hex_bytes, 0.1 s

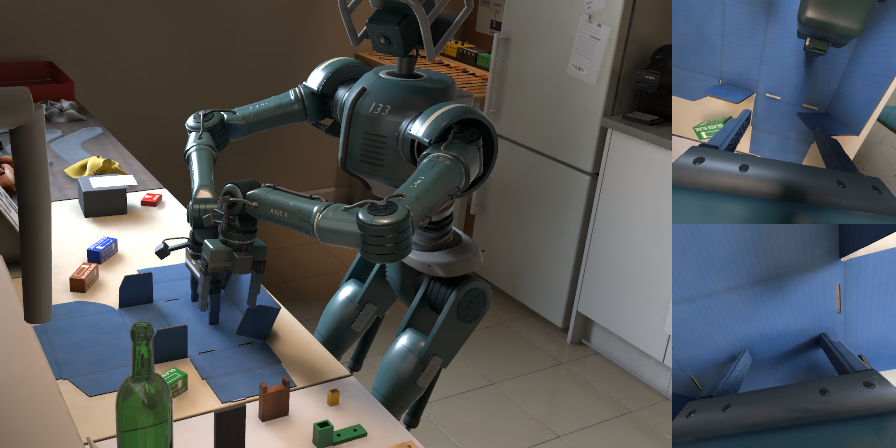R -219 827 1519, 0 100 0, -47 0 88, 96. L -156 736 1376, -11 99 -5, 87 12 47, 88. Base. Camera 1602, 2 38 92, 100 -6 0

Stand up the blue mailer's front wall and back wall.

8008008008008008002027FD7017DC7D380580033E800800800
